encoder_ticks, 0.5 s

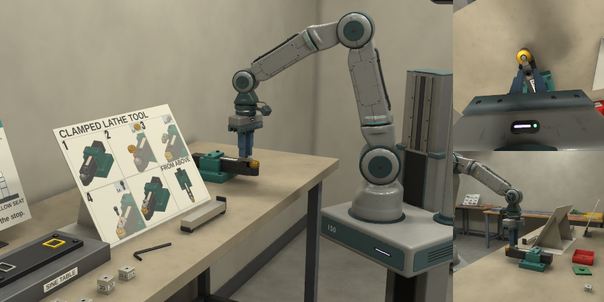R joints 46 8 -5 115 0 58 -156, 314 -316 947, -1 -1 -100, 97 25 -1, 21. Torso joints 403. Base. Camera 1290 1109 1388, -52 -82 -25, -84 54 0
2574,2136,1990,3351,2050,2705,278,21,403,0,0,2048

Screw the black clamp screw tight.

2575,2136,1989,3350,2053,2706,278,0,403,0,0,2048
